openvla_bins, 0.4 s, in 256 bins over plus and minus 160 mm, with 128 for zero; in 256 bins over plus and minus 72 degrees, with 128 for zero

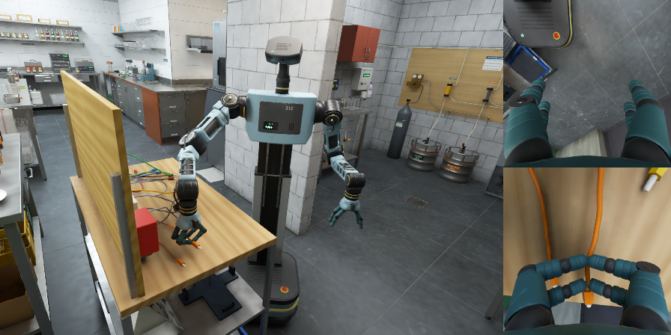R -230 277 1002, -7 92 39, 69 -24 68, 0, tips 19 -6 109, 19 7 109, -19 8 109, -19 -8 108. L 437 258 1267, -5 92 39, 100 7 -4, 112, tips 19 66 131, 19 -66 131, -19 -66 131, -19 66 131. Base. Camera 1540, 5 -92 -39

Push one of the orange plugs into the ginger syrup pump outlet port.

166 87 176 128 125 126 0 128 128 128 128 128 128 128 128 128 128 128 128 128 128 128 128 128 128 255 128 128 128 128 128 128 128 128 128 128 128 128 128 128 128
